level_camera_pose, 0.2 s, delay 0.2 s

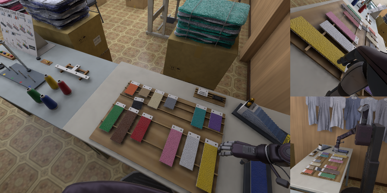R 363 608 116, 0 100 -1, -90 1 44, 75, tips 12 -5 105, 17 80 107, 3 84 105, -11 85 102, -23 84 88. Base. Head 15 54. Camera 1436, 0 81 58, 100 0 0
R591652279500600499410501544075t500500500i500500500m500500500r500500500l500500500 B500500500 E500500

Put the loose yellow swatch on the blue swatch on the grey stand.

R573655283500600500410500544075i500503498
